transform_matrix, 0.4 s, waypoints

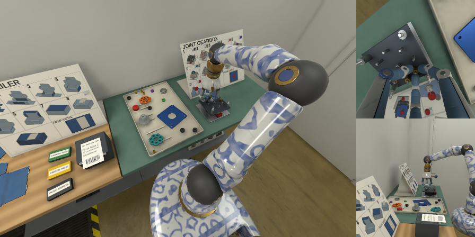R 415 -263 76, 0 0 -100, 87 50 0, 13, tips 0 -14 146, 12 7 146, -13 7 146. Base. Camera 6 118 613, 54 -27 -80, -45 -89 0
matrix: -0.502 0.865 -0.001 0.415 0.865 0.502 -0.001 -0.263 0.000 -0.001 -1.000 0.076; gripper: 0.013; thumb: 0.000 -0.014 0.146; index: 0.012 0.007 0.146; middle: -0.013 0.007 0.146
base: 0.000 0.000 0.000

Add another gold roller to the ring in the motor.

matrix: -0.502 0.865 -0.001 0.415 0.865 0.502 -0.001 -0.263 -0.001 -0.001 -1.000 0.083; gripper: 0.015; thumb: 0.000 -0.016 0.146; index: 0.013 0.007 0.146
